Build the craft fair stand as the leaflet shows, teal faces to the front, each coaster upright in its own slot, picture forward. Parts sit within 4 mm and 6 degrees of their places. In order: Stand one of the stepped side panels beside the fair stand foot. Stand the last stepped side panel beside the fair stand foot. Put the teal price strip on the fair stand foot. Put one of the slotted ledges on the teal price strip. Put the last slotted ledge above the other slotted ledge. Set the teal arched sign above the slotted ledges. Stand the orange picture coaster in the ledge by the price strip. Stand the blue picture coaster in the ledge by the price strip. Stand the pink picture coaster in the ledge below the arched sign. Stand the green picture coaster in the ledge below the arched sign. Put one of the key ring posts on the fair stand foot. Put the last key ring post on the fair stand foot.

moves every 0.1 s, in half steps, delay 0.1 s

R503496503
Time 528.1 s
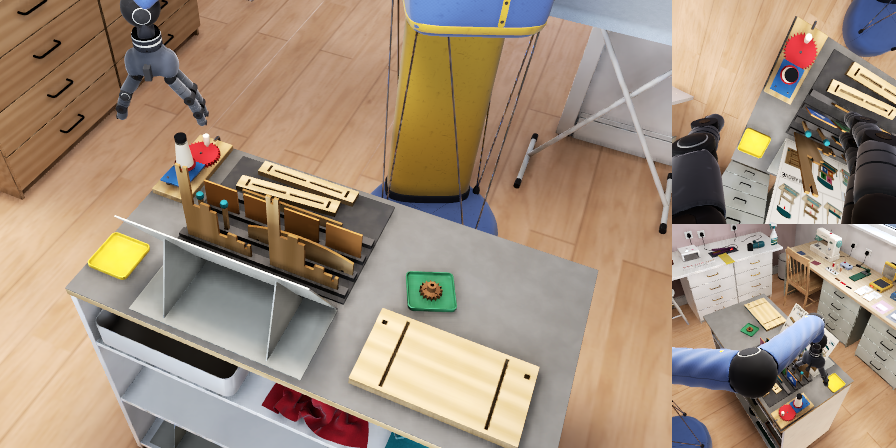C548 R409744551500600500600500500152t500408677i515590678m485590678e418615653

B502503497
B506511488
B511522477
B516532466
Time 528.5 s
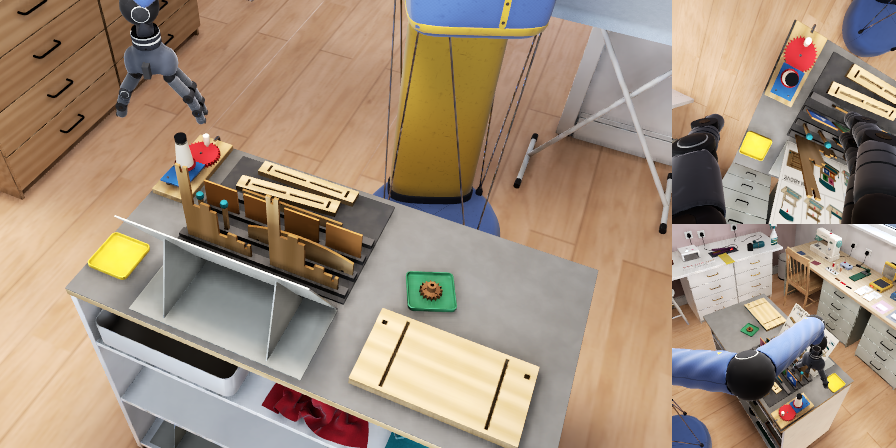C548 R408744556501600500600499496152t500408677i515590678m485590678e422615657

B521541457
B525548449
B529553443
B530555440
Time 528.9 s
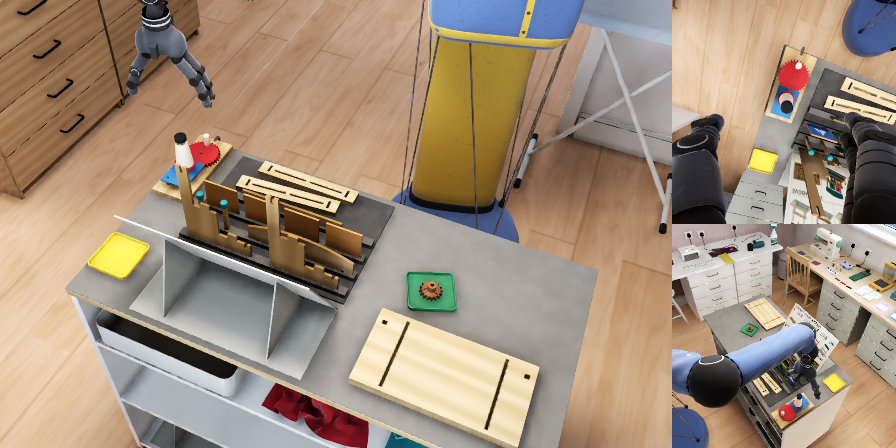C548 R411743575500600500598500481152t500408677i515590678m485590678e439615673

B530556440
B529554443
B527550447
B523544453
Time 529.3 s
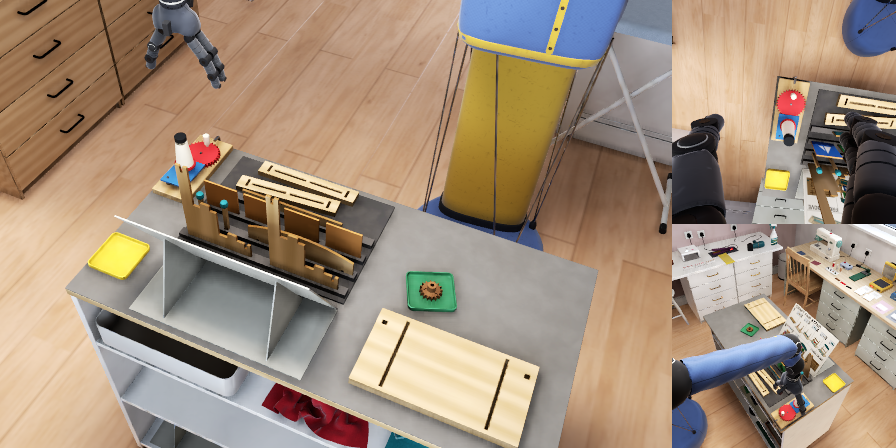C548 R416743597500600500594500465152t500408677i515590678m485590678e461616689

B519536462
B513526472
B507515483
hold
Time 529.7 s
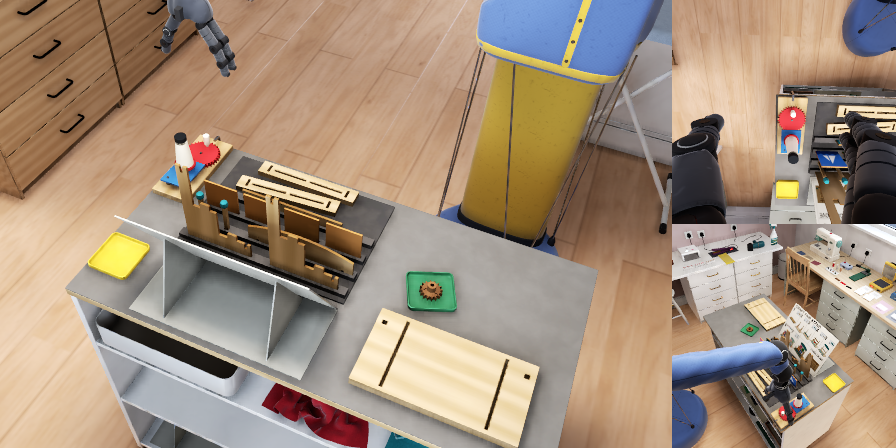C548 R421744608500600500590500456152t500408677i515590678m485590678e474616696

hold
hold
R506494498
hold
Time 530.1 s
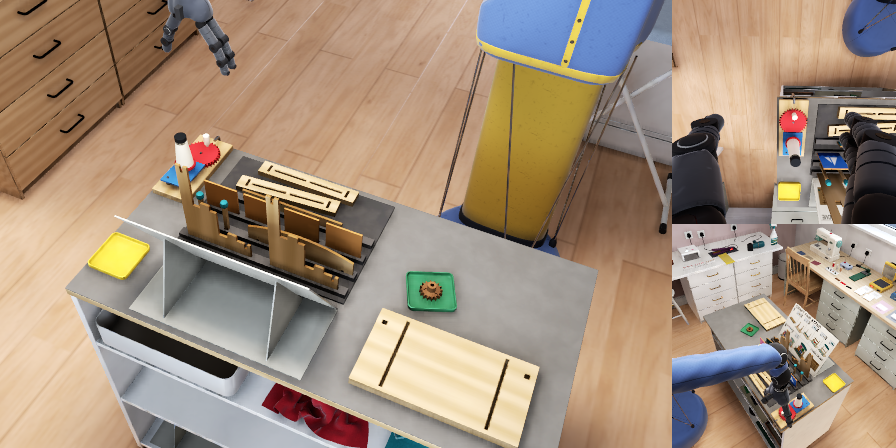C548 R420744608500600500590500456152t500408677i515590678m485590678e474615696

hold
hold
hold
R503498501500512500500t500502500i500498500m500498500
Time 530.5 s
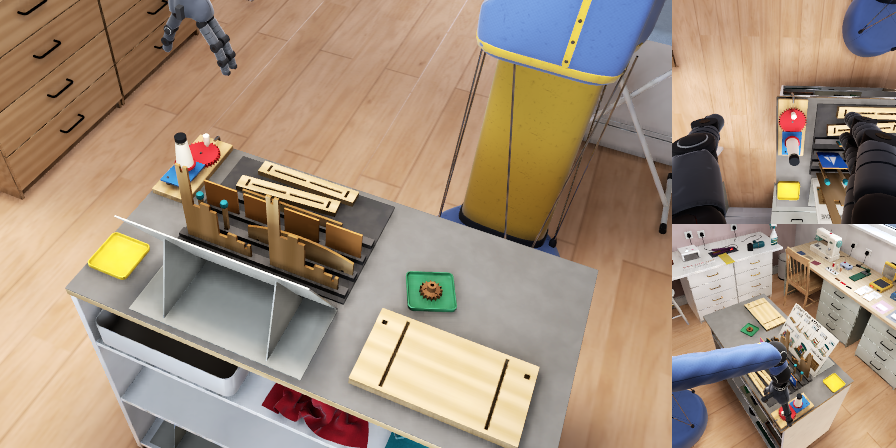C548 R420744608500600500590500456152t500408677i515590678m485590678e474615696

R504496501500526500500t500511500i500489500m500489500
R504496501500546500500t500512500i500488500m500488500
R504496501500564500500t500511499i500489499m500489499
R503496501500580500500t500508499i500490499m500490499
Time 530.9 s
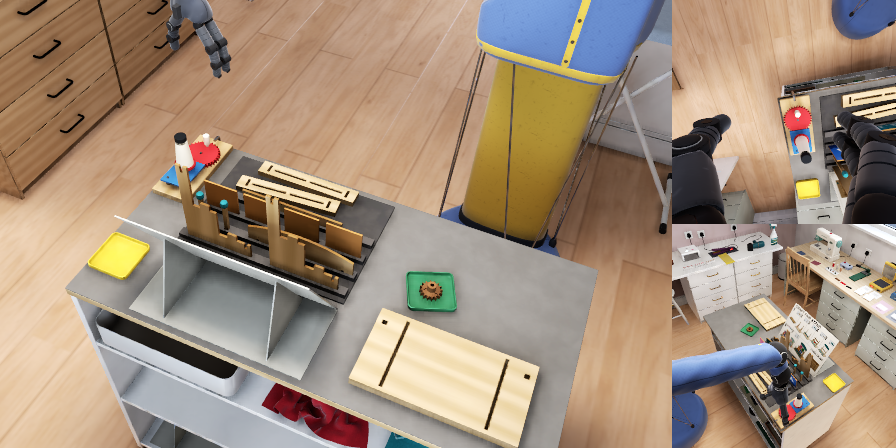C548 R420744608500600500565500424133t500421677i515577678m485577678e473620698

R503496501500592500500t500506500i500489500m500489500
R504496501501596502500t500506500i500488500m500488500
R504498501500596500500t500506500i500488500m500488500
R504496501500594500500t500507500i500488500m500488500
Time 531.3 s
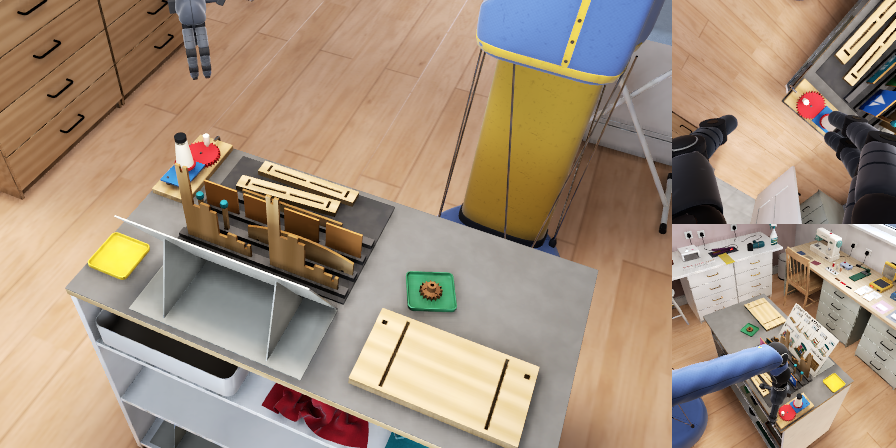C548 R420744608500600499497499400111t500429677i515563678m485563678e471628701

R504496501502594499500t500508500i500488500m500488500
R504496501502588499500t500508500i500488500m500488500e498492488
R503498501500578500500t500509500i500488500m500488500e508454479
R503494501500556500500t500509500i500488500m500488500e512446477
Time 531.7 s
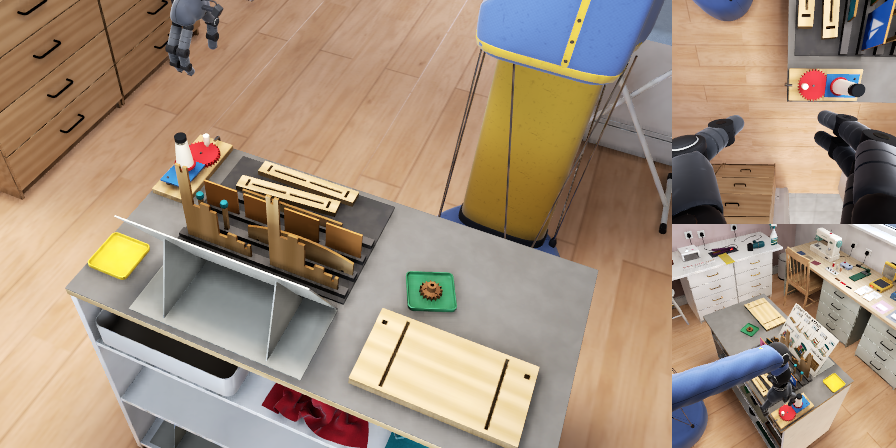C548 R420744608500600500443500418090t500437677i515550678m485550678e471626700

R505494503500536500500t500510500i500488500m500488500e509460481
R505496503498520501500t500510500i500488500m500488500e505480488
Rt500510500i500488500m500488500
Rt500511500i500488500m500488500
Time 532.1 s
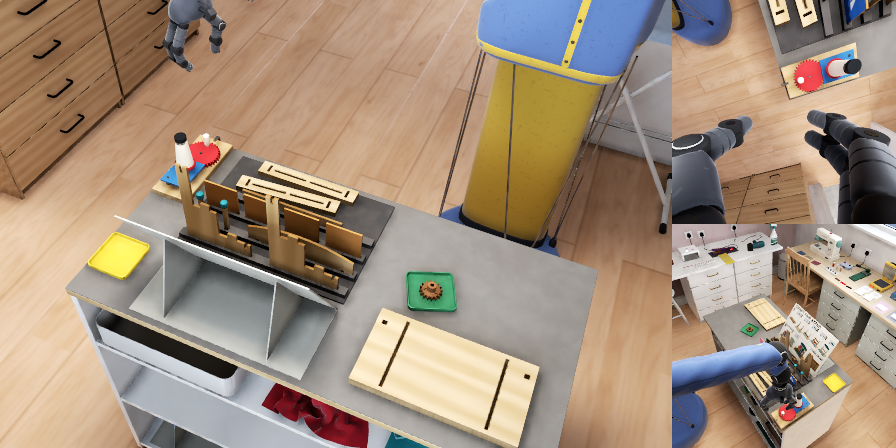C548 R420744608500600500429500430062t500451677i515535678m485535678e473619698

R503496501t500512500i500488500m500488500
Rt500512500i500488500m500488500
Rt500512500i500495500m500495500
Rt500512500i500495500m500495500
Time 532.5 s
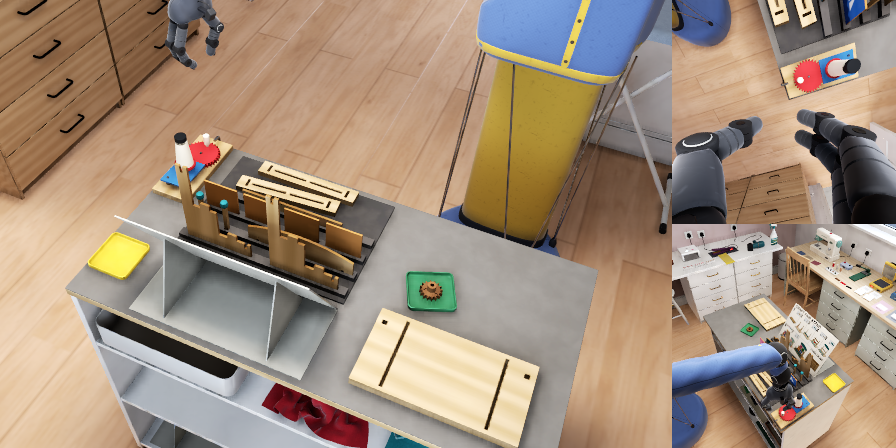C548 R420744608500600500429500429036t500465677i515523678m485523678e473619698

R507494502t500512500i500497500m500497500
R509492501t500505500i500499500m500499500
Rt500505498i500494498m500494498
Rt500504500i500499500m500499500
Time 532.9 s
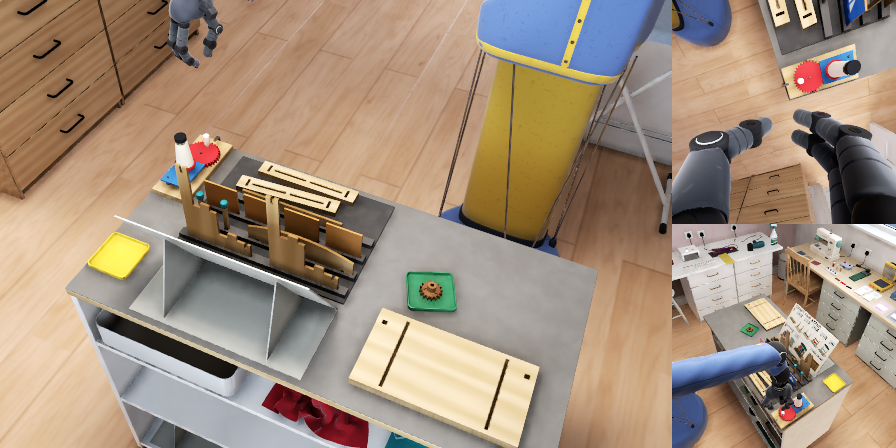C548 R421743608500600500429500429023t500474676i515520677m485520677e473619699

Rt500505499i500497499m500497499
Rt500509497i500494498m500494498
Rt500499500i500501500m500501500
Rt500503500i500498500m500498500
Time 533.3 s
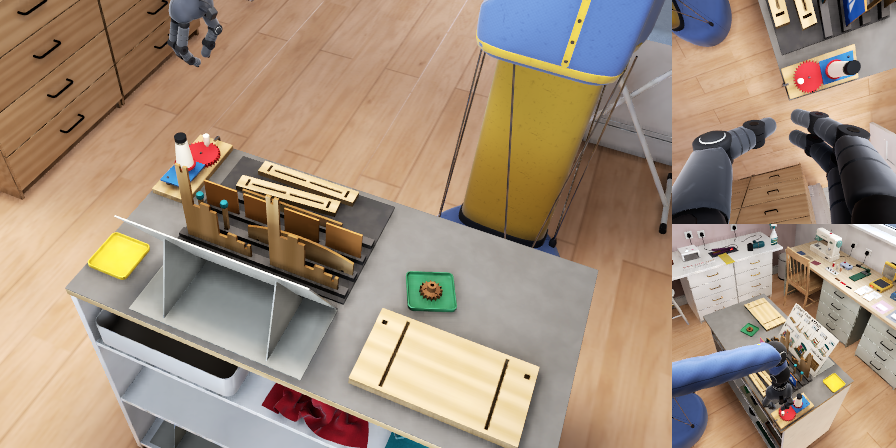C548 R421743608500600500429500429016t500479675i515517677m485517677e473619698

Rt500498502i500504502m500504502
R503496503i500500501m500500501
Ri500502501m500502501
R503498503
R503498503498502501500
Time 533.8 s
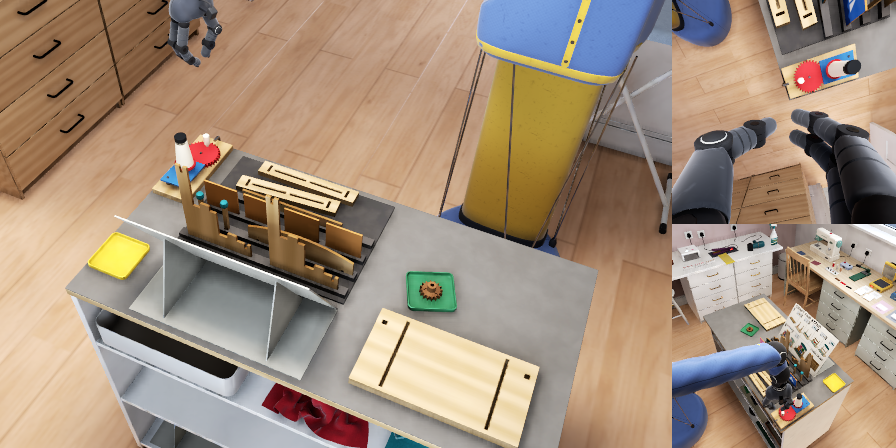C548 R421743608500600500429500429018t500479676i515519678m485519678e473619699

R504498505i500501500m500501500
R504496505497502499500
R504496505
R506498505496502499500
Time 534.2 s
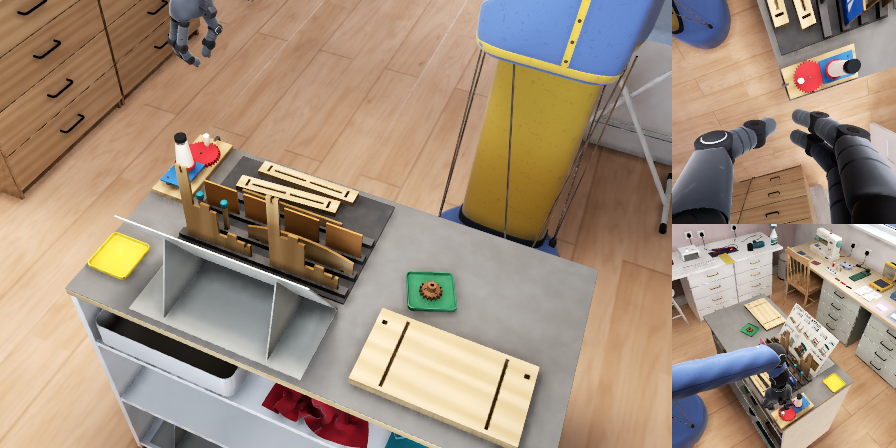C548 R421743609501600498428499430019t500479676i515520678m485520678e473621701

R506498505
R504498505496502499500e496522514
R506500505e494528514
R506500505496502499500e496526514
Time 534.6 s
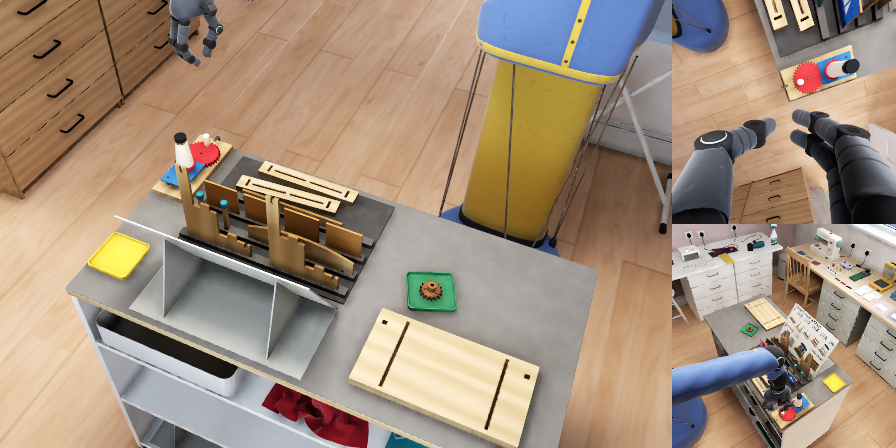C548 R422744610502600494427497431019t500479676i515520678m485520678e473625705

R506500505496502499500e498520513
R507500502496502499500e498522513
R509502501496502499500e496526514
R508500500496502499500e497528516
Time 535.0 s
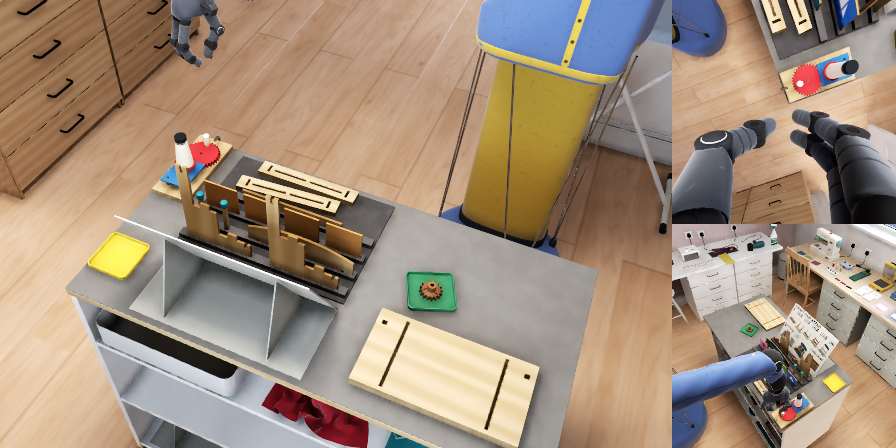C548 R422745610502600491426496433019t500479676i515520678m485520678e473628709

R508500500496500499500e497528516
R510504499495500497500e496532514
R511504496493502498500e496534514
R511504496493502498500e497536516
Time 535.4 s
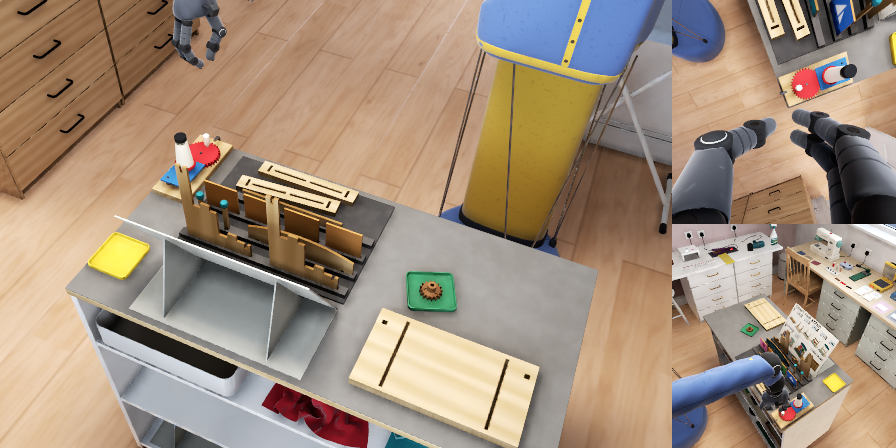C548 R424746609503599487426494434019t500479676i515520678m485520678e473633713

R511502494493500498500e495536512
R512504492493500498500e495538510
R513504488493502498500e494538508
R514504485493500498500e494540506
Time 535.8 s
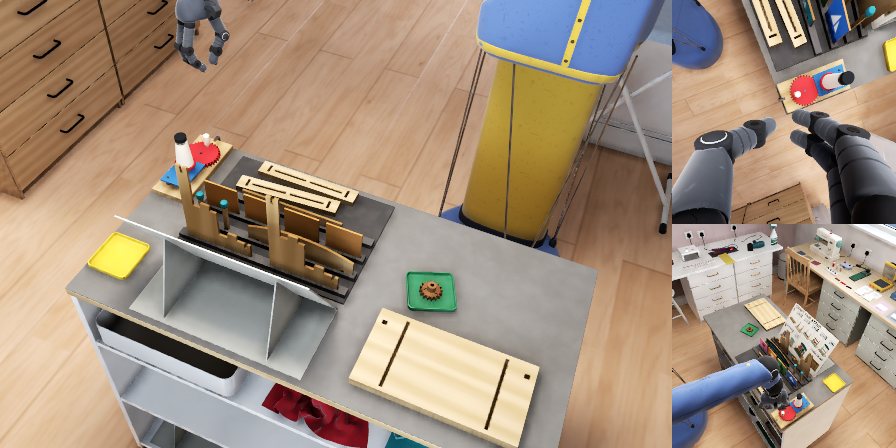C548 R426747607505598482425492434019t500479676i515520678m485520678e473640717

R514506485493500498500e494540506
R515504483493500498500e495536506
R517504480493500498500e494538502
R518504478493498498500e492546502
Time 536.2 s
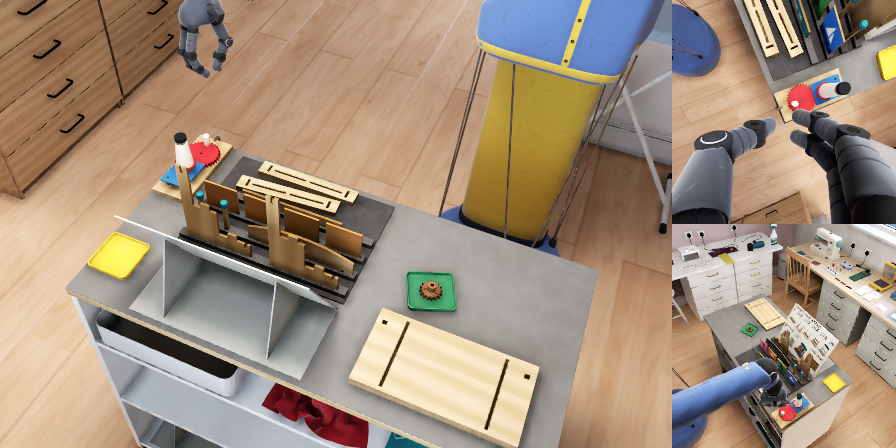C548 R429749602507597477425490435019t500479676i515520678m485520678e473647718

R519502473493498498500e492542500
R520502471493498498500e492538494
R519500469493498498500e492540496
R521500466491498499500e493544498
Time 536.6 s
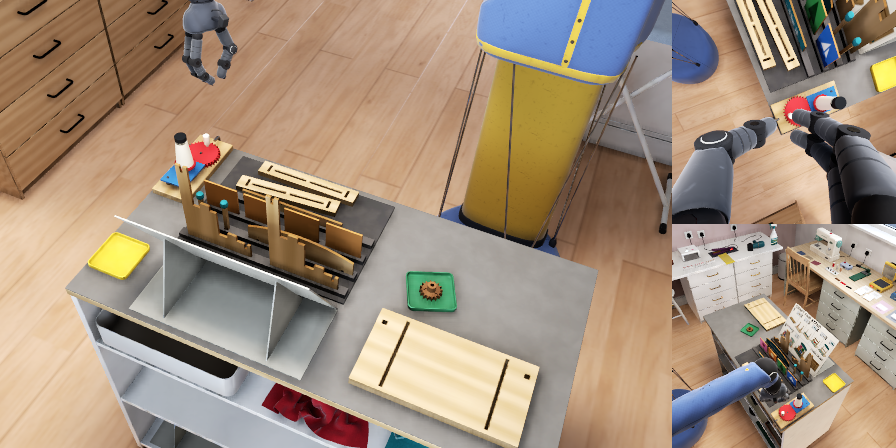C548 R432750596509596472426488434019t500479676i515520678m485520678e471655718

R521498466491496499500
R522498464493496498500
R523496461493496498500e489540487
R522494457491496499500
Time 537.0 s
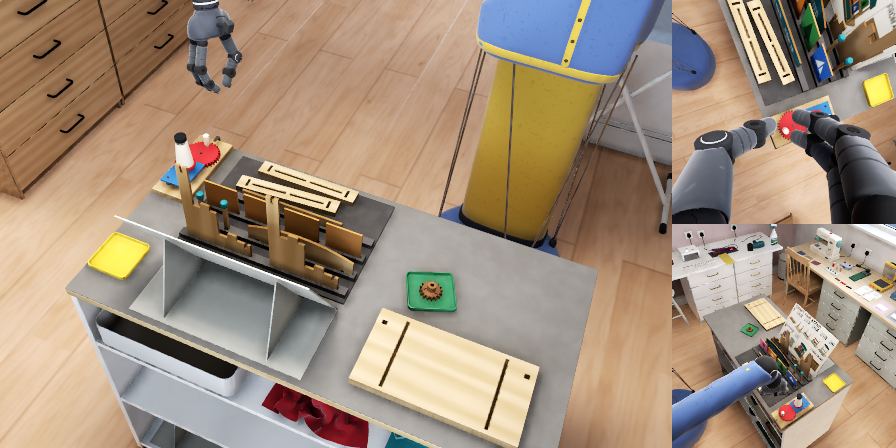C548 R436750588511594467427485433019t500479676i515520678m485520678e470662717

R524490455491496499500
R526492456493494498500
R526490456494494500500
R525486454494494500500
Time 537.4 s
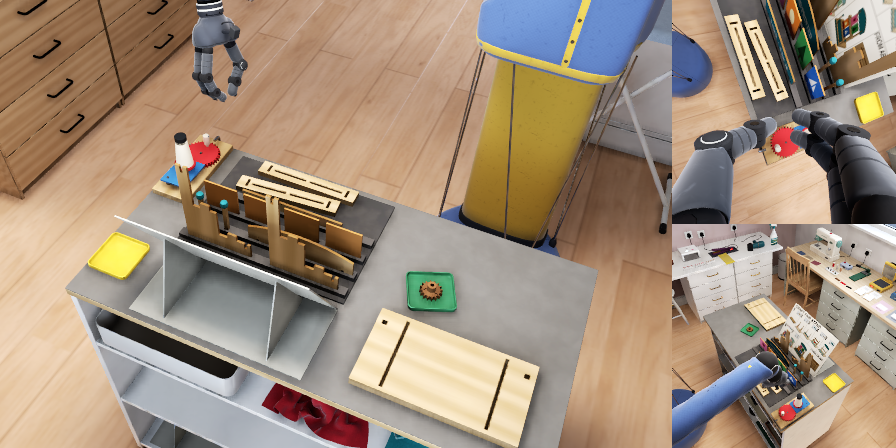C548 R441749578513592463430482431019t500479676i515520678m485520678e467669712

R525484454492494500500
R527484454492494500500
R527482454494494500500
R527478452494494500500
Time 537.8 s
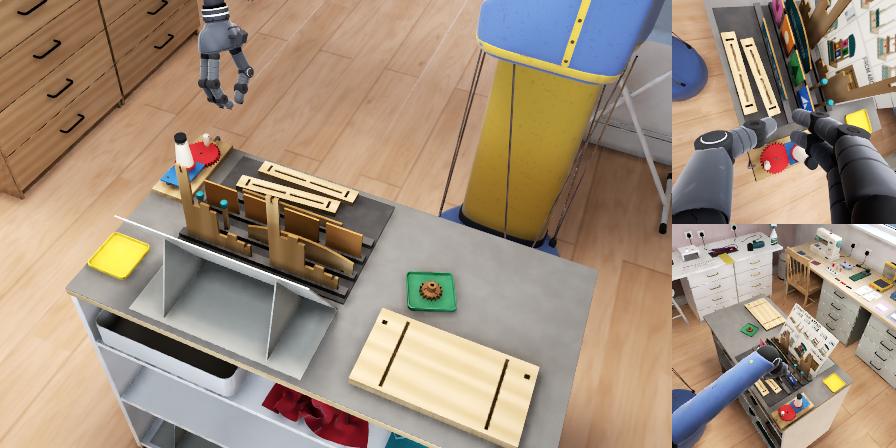C548 R446746567515590459433478429019t500479676i515520678m485520678e465676707

R527478452494494500500e490508474
R527478454494494502500e490492476
R532472448492492502500e489492472
R536468441492490502500e489500464
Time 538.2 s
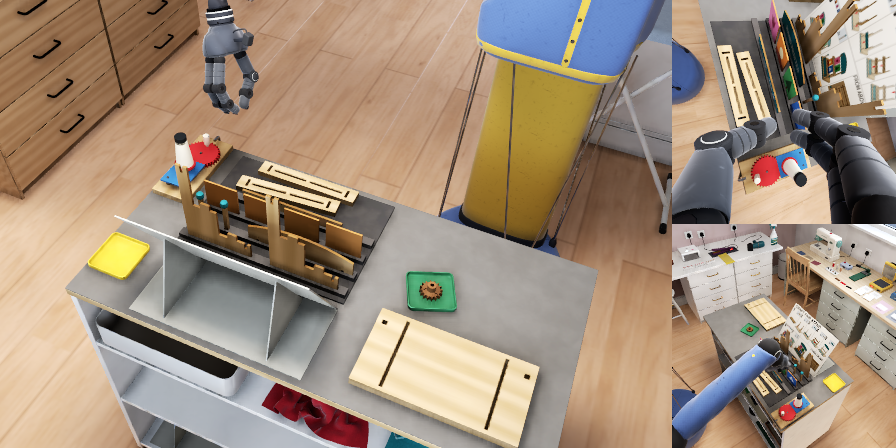C548 R450743559516588456436476427019t500479676i515520678m485520678e464677702

R538462435492490502500
R539462437493490504500
R531468451493492504500e490504468
R526470462494494502500e495500478
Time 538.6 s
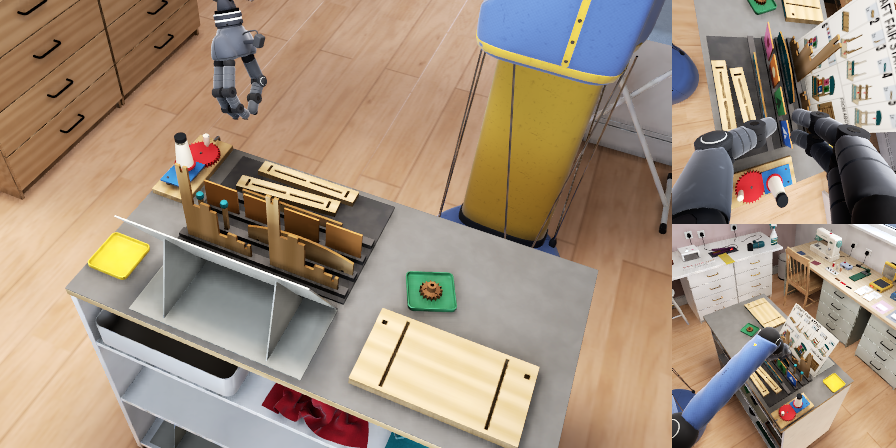C548 R457736547517587453442470424019t500479676i515520678m485520678e461678693

R527468464495494504500e494500475
R527470464495494504500e494498475
R526470462495494504500e493498473
R525470465497494503500e493494471
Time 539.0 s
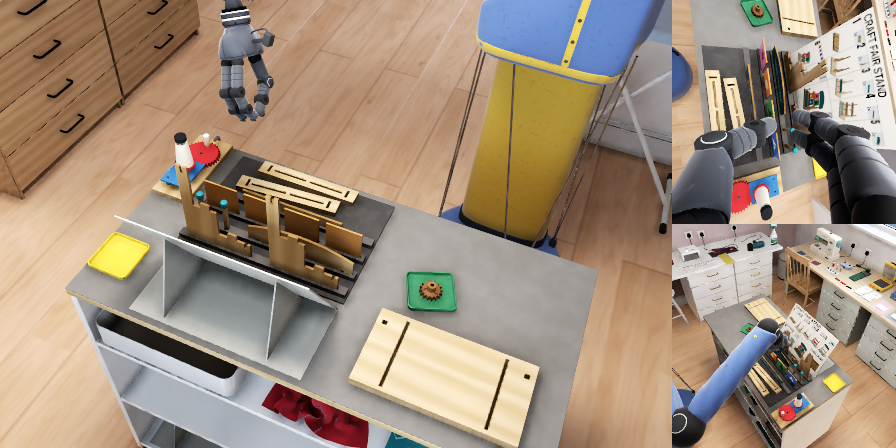C548 R462730539517585451446466423019t500479676i515520678m485520678e460678686

R525470467497494503500e497494476
R524468469495494504500e495494478
R523470474495494504500e496496480
R521472474497496503500e495494477
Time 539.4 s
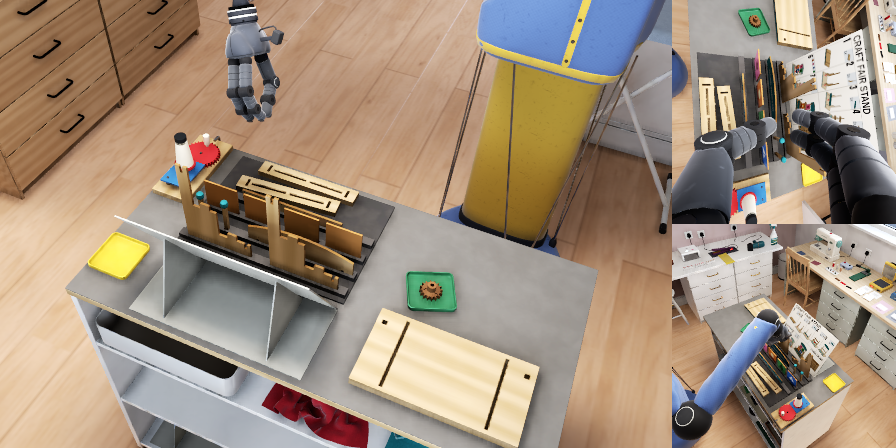C548 R467724532517584449451463422019t500479676i515520678m485520678e458677681

R522472476497496505500e495488478
R522472476497496505500e495490478
R521474479497496503500e497494482
R519476481497496503500e495494483
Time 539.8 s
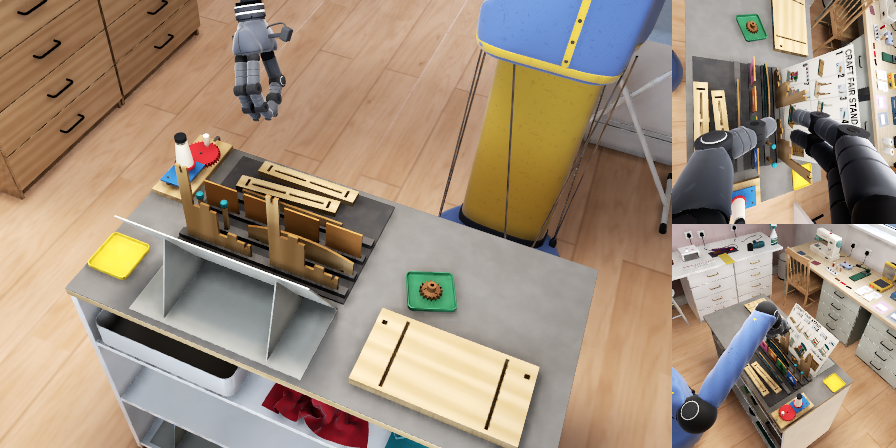C548 R471718526516584448454459421019t500479676i515520678m485520678e458674675

R516476484497496503500e496494487
R516476484499496503500e497490484
R517480486499496503500
R515480487
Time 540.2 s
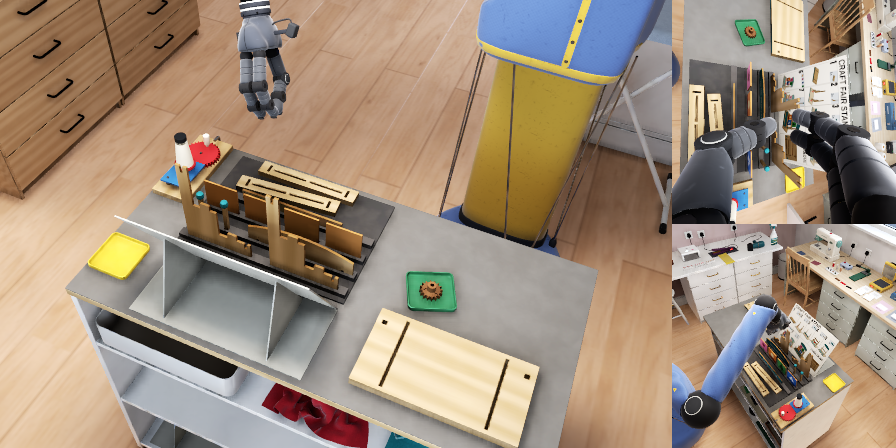C548 R474714522516583447457458420019t500479676i515520678m485520678e457672672

R513482489499498503500
R512484492499498503500
R510486493499498503500e499494496
R508488493499498503500e501490497
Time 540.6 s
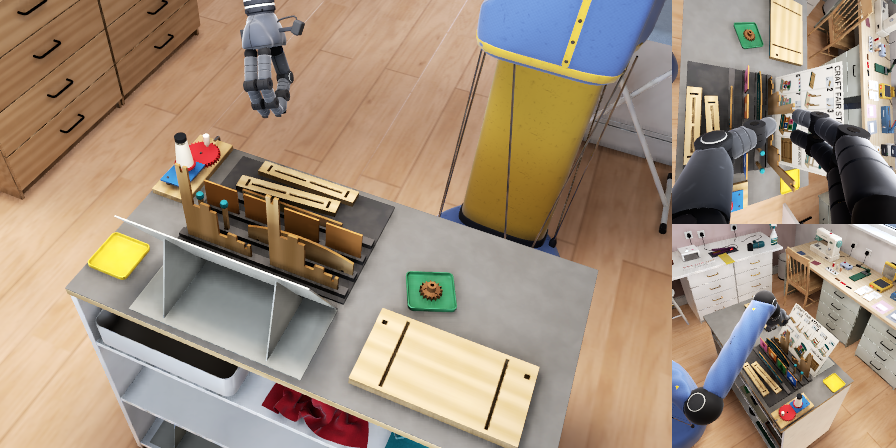C548 R476711520516583447459456420019t500479676i515520678m485520678e457671669

R509488495
R508490498
R506494498499500503500
hold
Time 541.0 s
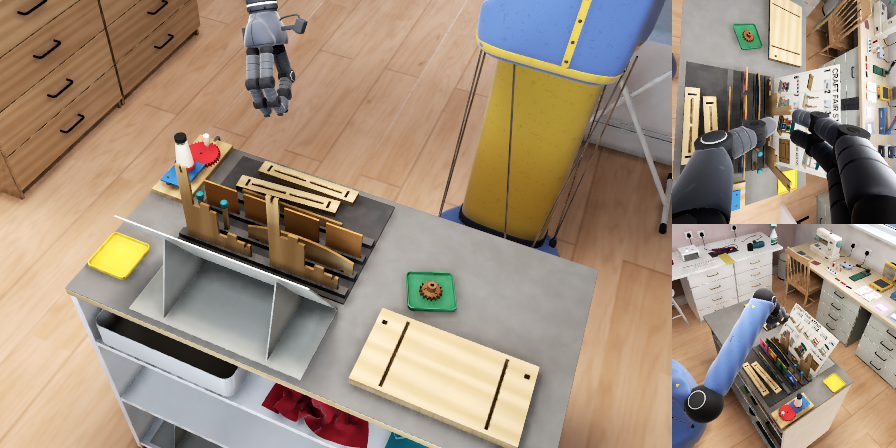C548 R476710519515583446460455420019t500479676i515520678m485520678e457670668

R504496501
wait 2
R509510489504500501500
R516526476508500504500
R524544457515502508500
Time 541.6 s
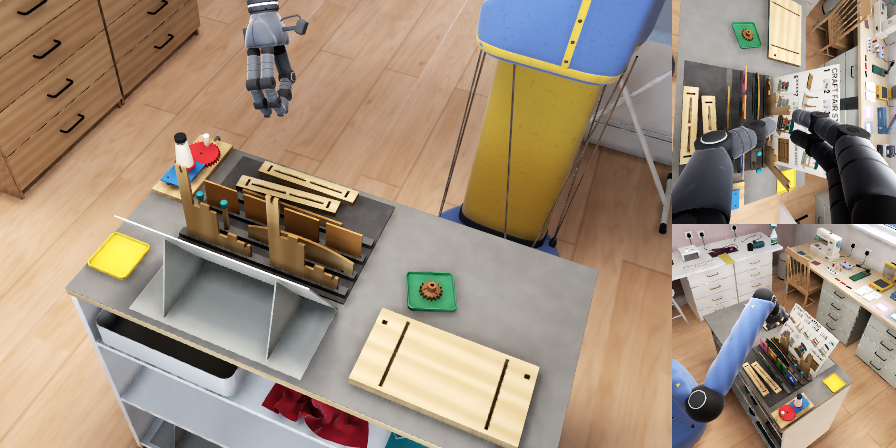C548 R478713517514585449461457419019t500479676i515520678m485520678e457670664

R532556442524504511500e499474391
R536564434530504516500e509444367
R538564435531504518500e517432362
R538564440530506516500e528430361
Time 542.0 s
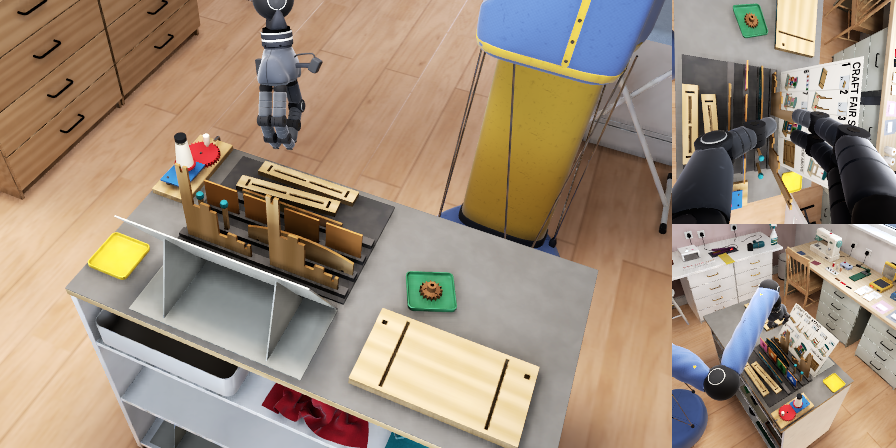C548 R483726505506593464462469413019t500479676i515520678m485520678e458661637

R533564444530506516500e536430363
R529564447528504516500e545452358
R529564447528504516500e552482353
R528566449526504515500e557488362
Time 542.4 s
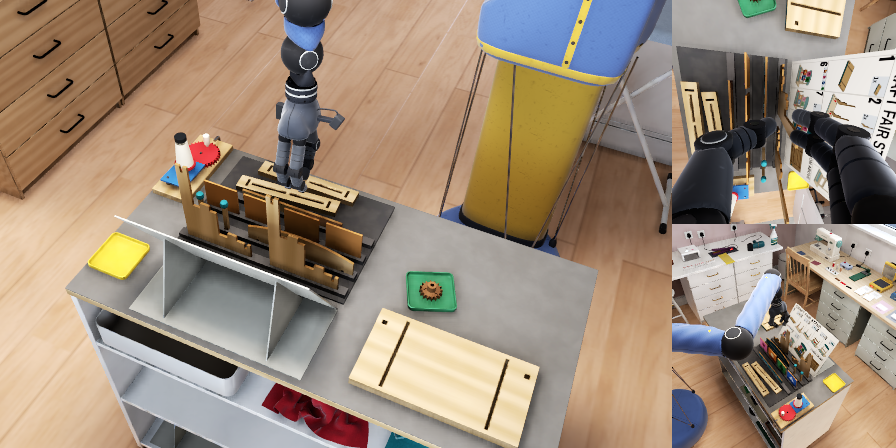C548 R490743492494599488461486409019t500479676i515520678m485520678e468650606

R526568456523504514500e560482378
R519556469514502510500e550476413
R512542484e531478452
R505526496e515484481
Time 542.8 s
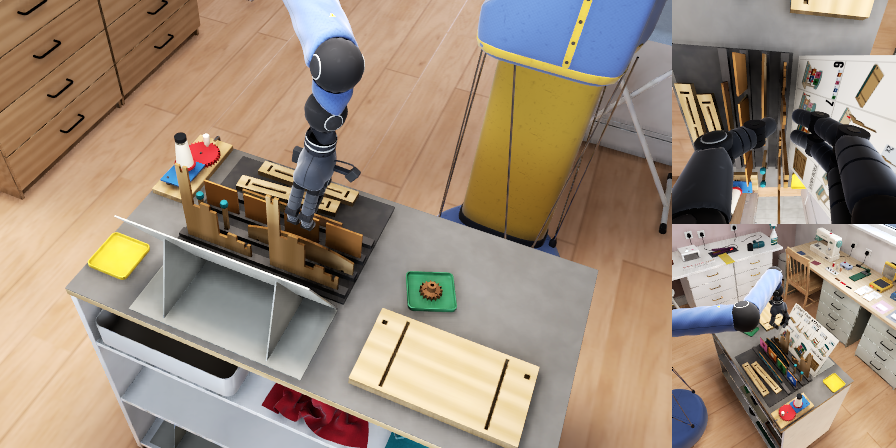C548 R494756485487599500461495408019t500479676i515520678m485520678e479644587

R504518501e507496489
R503510501e505502490
R502502499500500500500e503502495
hold
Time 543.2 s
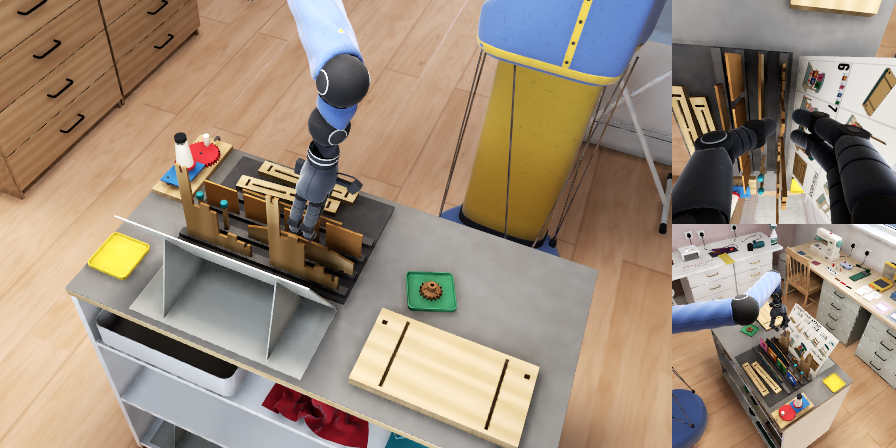C548 R494760484487599499461494408019t500479676i515520678m485520678e480643585

R504496501
hold
hold
hold
hold
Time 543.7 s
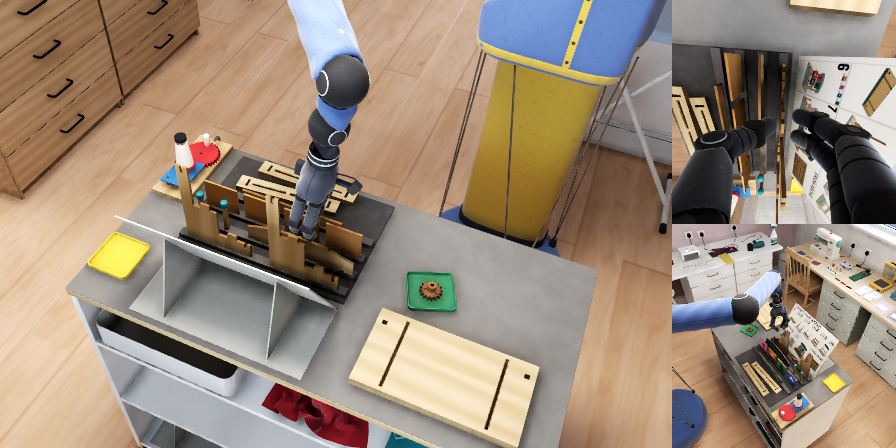C548 R494760484487599499461494408019t500479676i515520678m485520678e480643586

hold
R503498501
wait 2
R499498503
R486508509e501494502
R473518513e501486504
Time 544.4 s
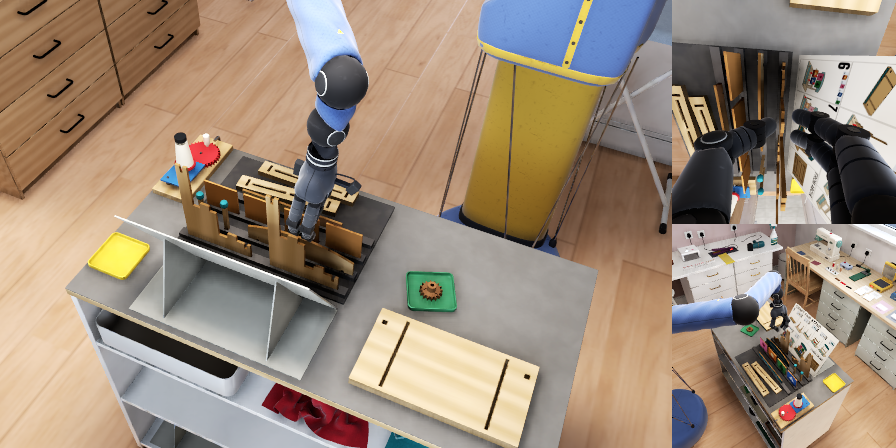C548 R492761485487599500461494408019t500479676i515520678m485520678e480642586

R467530515e494504508
R469540514e490526507
R480546510e492534500
R497548505e496532495
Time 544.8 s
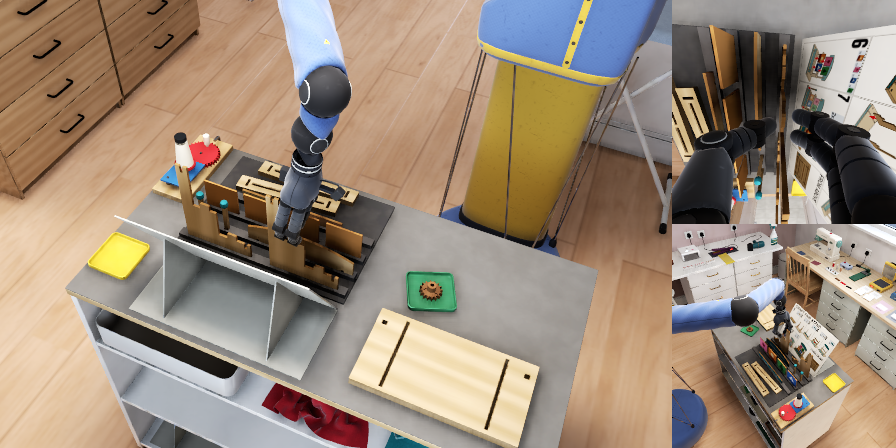C548 R485770487487599500460494408019t500479676i515520678m485520678e478644587

R504544501e499534490
R504538501e496544493
R503528501
R503518503498502501500
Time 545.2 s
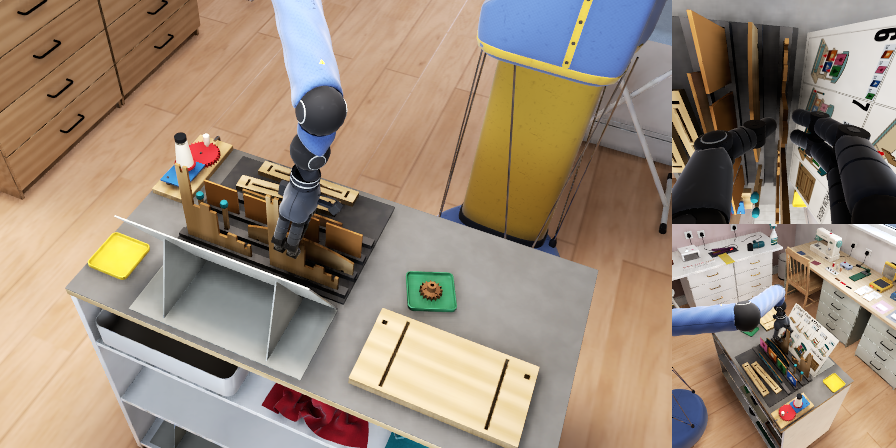C548 R485780487487599500460494408019t500479676i515520678m485520678e478651586

R503508501
hold
R504496501
Rt500503500i500496500m500496500
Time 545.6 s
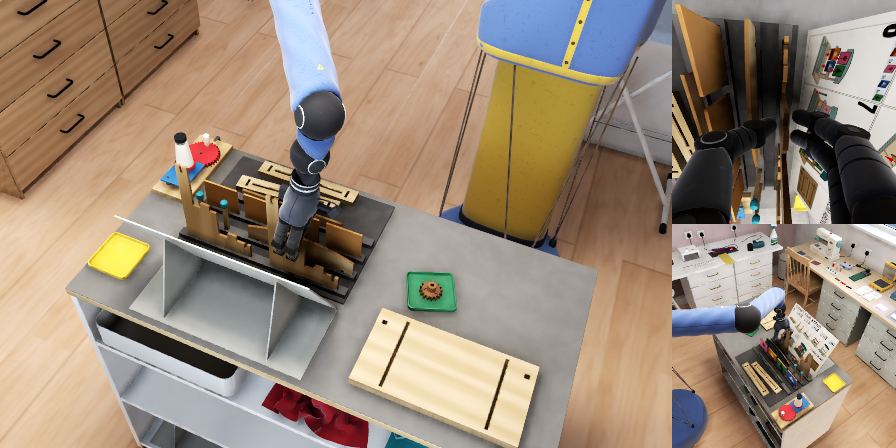C548 R485781487487599499460494409019t500479676i515520678m485520678e477652586

Rt500504500i500495500m500495500
Rt500504500i500495500m500495500
Rt500504500i500495500m500495500
Rt500504500i500495500m500495500
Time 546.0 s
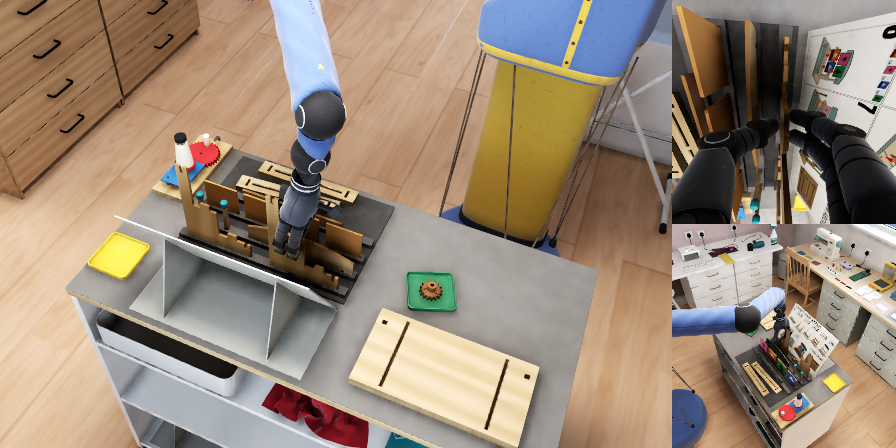C548 R485781487487599499460494409009t500483676i515515678m485515678e477652587

Rt500504500i500495500m500495500
Rt500504500i500495500m500495500
Rt500499500i500498500m500499500
Rt500507497i500494497m500494497
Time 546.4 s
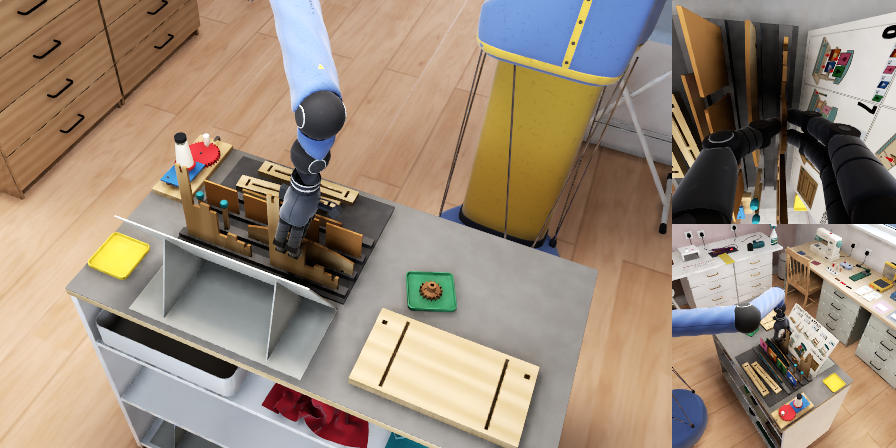C548 R485780487487599499460494409004t500485677i515511679m485511679e477652587

Rt500515493i500489495m500489495
R503494501t500521490i500485493m500485493
R503482501
R503468501t500520490i500485493m500484493
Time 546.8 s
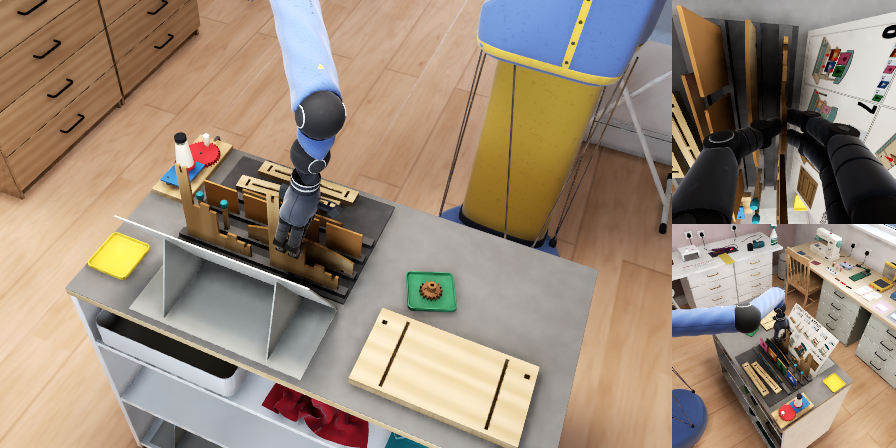C548 R485779487487599499460494409000t500487676i515510678m485510678e477651587

R504458501
R510454497
R526458488502496499500
R547462475502490499500e522482470
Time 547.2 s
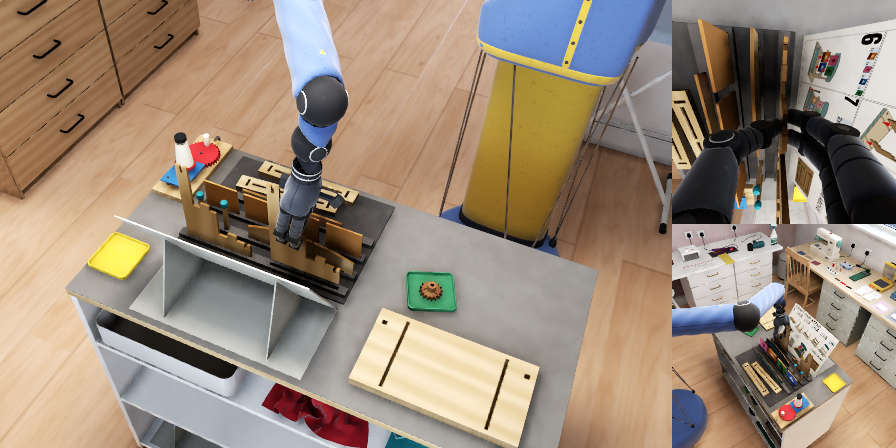C548 R488771486487599499461494408000t500487676i515510678m485510678e478647587

R568464462500480500500e529478459
R584464455500468500500e534480454
R589466451502464499500e539482450
R587466450501464497500e541484449
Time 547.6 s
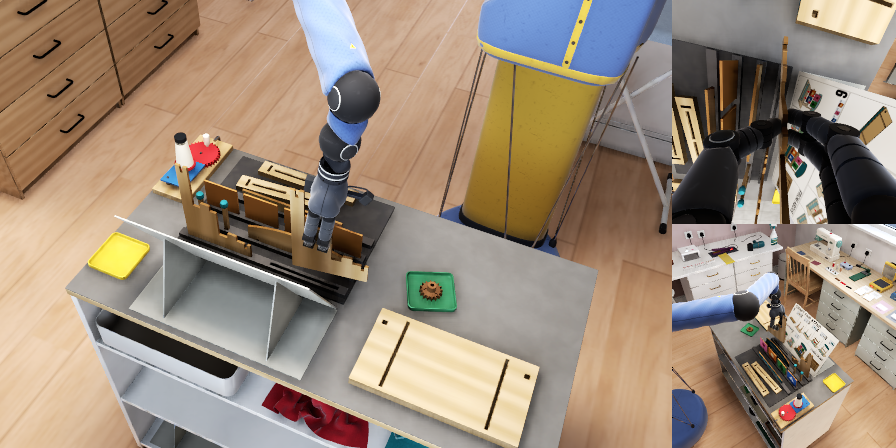C548 R504764477488599497481495402000t500487676i515510678m485510678e485642578

R588464445499464498500e543484449
R585464444499464498500e545482450
R584464442499462498500
R582462441499462498500
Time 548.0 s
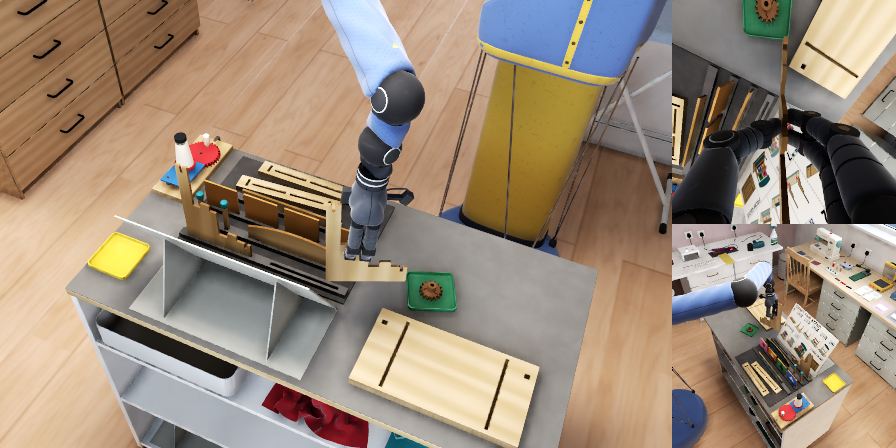C548 R522757464490599494509495401000t500487676i515510678m485510678e495637567

R578462436499464498500
R576466434499464498500e564484442
R573478433499464498500
R573490433499464498500
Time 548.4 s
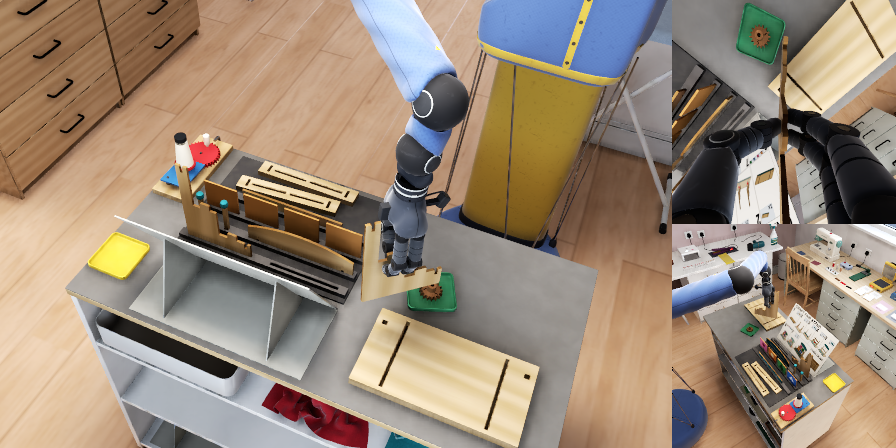C548 R539750450494599492536495407000t500487676i515510678m485510678e509633555

R576508434500464500500
R576518434500464500500e573520439
R576524434497462499500e574524441
R576526436497462499500e575528445
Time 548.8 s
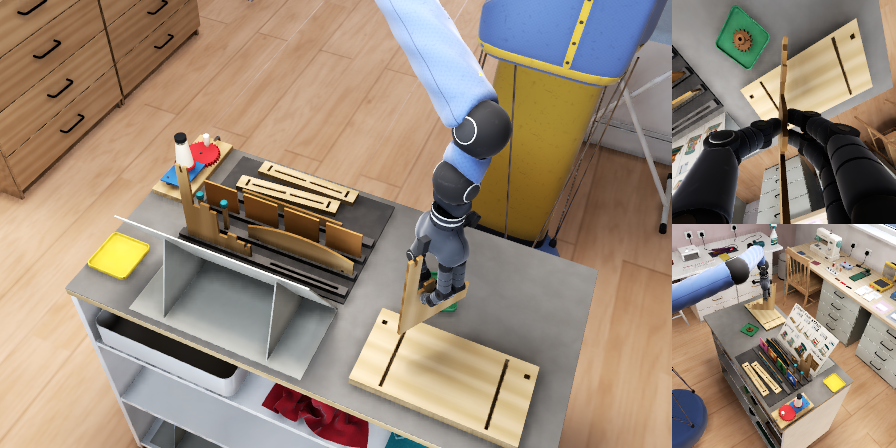C548 R555754435497600492561495421000t500487676i515510678m485510678e525636542

R577532438497464499500e581536443
R576532436497464499500e587540443
R576534436497464499500e595544443
R574536437499464498500
